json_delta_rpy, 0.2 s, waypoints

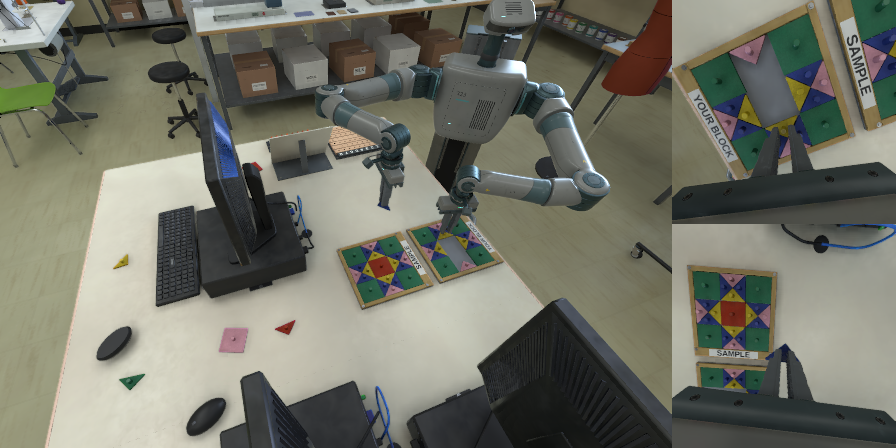R 604 -224 178, 0 0 -100, -82 -58 0, 11. L 537 22 43, -1 0 -100, 42 -91 0, 17. Base. Camera 1392 -120 959, -61 -22 -76, -34 94 0

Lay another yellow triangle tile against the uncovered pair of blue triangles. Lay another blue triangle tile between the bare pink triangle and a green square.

{"right": {"position": {"x": 3.3, "y": 62.2, "z": -0.3}, "rotation": {"roll": 0.3, "pitch": 0.2, "yaw": -0.4}, "grip": 0.05}, "left": {"position": {"x": -12.0, "y": 35.2, "z": 36.8}, "rotation": {"roll": 0.1, "pitch": -0.5, "yaw": -0.4}}, "base": {"forward": 0.0, "left": -0.3, "turn_left": 0.0}}
